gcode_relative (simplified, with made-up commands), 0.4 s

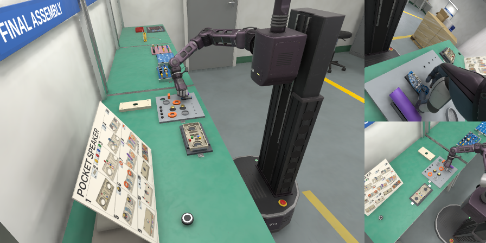R 440 -223 11, 0 0 -100, -25 97 0, 16, tips 14 19 90, 14 60 91, 5 37 62, -8 34 56, -18 32 50. Base. Camera 590 924 624, -10 -82 -56, -99 15 -5

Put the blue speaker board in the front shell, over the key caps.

G91 G1 X0.3 Y0.6 Z-5.4
